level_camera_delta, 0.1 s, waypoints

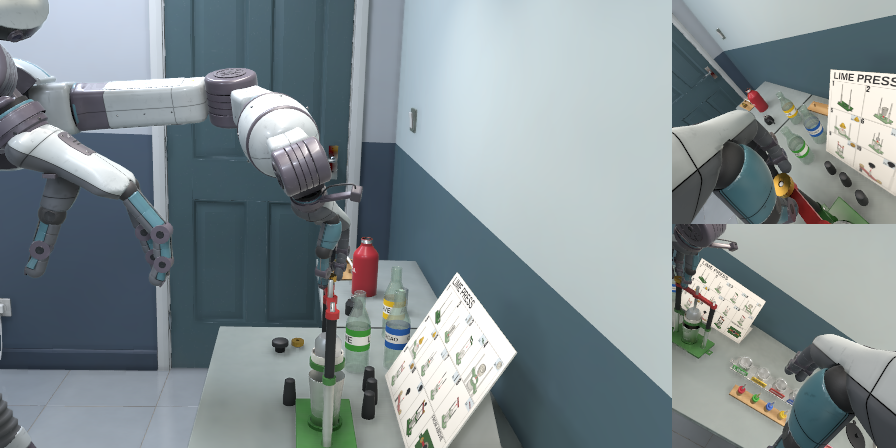R -270 257 761, 0 100 0, 100 0 6, 119, tips 21 -14 152, 30 130 154, 6 130 155. L 6 412 1221, 1 100 -1, -30 -1 -95, 34, tips 19 -30 153, 30 -84 155, 6 -85 155. Base. Camera 702, 1 25 97, 100 -4 0

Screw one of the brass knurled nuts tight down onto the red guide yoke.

R500501500500500500500 L501499502501445501499t503499500i500499500m500500500 B500500500
